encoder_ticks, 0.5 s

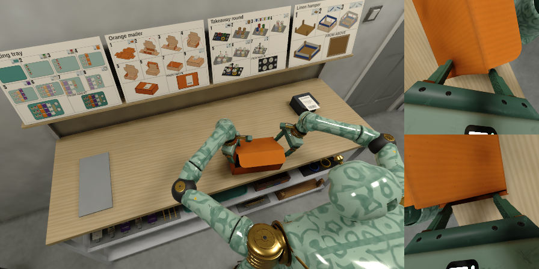R joints 98 31 -84 93 119 -86 -2, 560 -58 85, 2 38 -92, 100 -5 0, 95. L joints 92 46 -68 99 128 -108 -39, 550 183 120, 2 -31 -95, -82 54 -19, 85. Torso joints 200. Base. Camera 11 435 1007, 60 -10 -79, -17 -98 -1
3166,2399,1090,3103,3407,1069,2024,95,3090,2569,1277,3173,3502,821,1608,85,200,0,0,2048

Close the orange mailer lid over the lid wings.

3155,2391,1086,3094,3394,1076,2019,96,3171,2527,1193,3082,3667,708,1705,110,199,0,0,2048
